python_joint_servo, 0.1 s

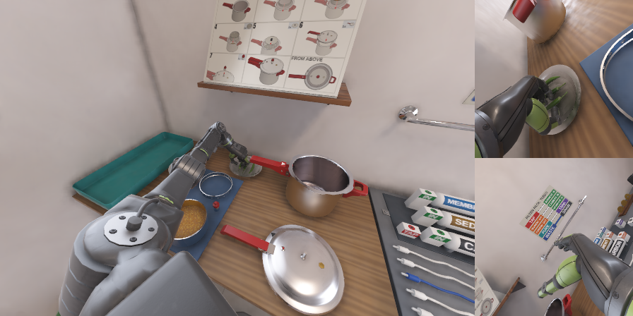R joints 16 27 10 143 32 -54 102, 457 -203 373, 59 79 16, 79 -61 10, 96, tips 15 -12 123, 21 106 124, 4 106 125, -13 107 122, -28 104 102. L joints 55 42 -12 33 71 -88 -95, 555 491 10, 12 6 -99, -43 90 0, 6, tips 17 -32 106, 18 -63 108, 6 -43 74, -10 -40 66, -22 -39 59. Torso joints 352. Base. Head 43 38. Camera 85 61 553, 57 54 -61, 69 -73 0
right.servo_j([0.272, 0.466, 0.169, 2.494, 0.561, -0.945, 1.780])
right.gripper.move(0.096)
right.move_thumb(0.015, -0.012, 0.123)
right.move_index(0.021, 0.106, 0.124)
right.move_middle(0.004, 0.106, 0.125)
right.move_ring(-0.013, 0.107, 0.122)
right.move_little(-0.028, 0.104, 0.102)
left.servo_j([0.965, 0.739, -0.214, 0.582, 1.233, -1.532, -1.666])
left.gripper.move(0.006)
left.move_thumb(0.017, -0.032, 0.106)
left.move_index(0.018, -0.063, 0.108)
left.move_middle(0.006, -0.043, 0.074)
left.move_ring(-0.010, -0.040, 0.066)
left.move_little(-0.022, -0.039, 0.059)
torso.move(0.352)
base.move(0.000, 0.000, 0.000)
head.move(0.758, 0.659)

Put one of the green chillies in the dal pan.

left.servo_j([0.971, 0.736, -0.216, 0.557, 1.231, -1.525, -1.685])
left.move_middle(0.006, -0.043, 0.075)
left.move_little(-0.021, -0.039, 0.059)
head.move(0.755, 0.660)
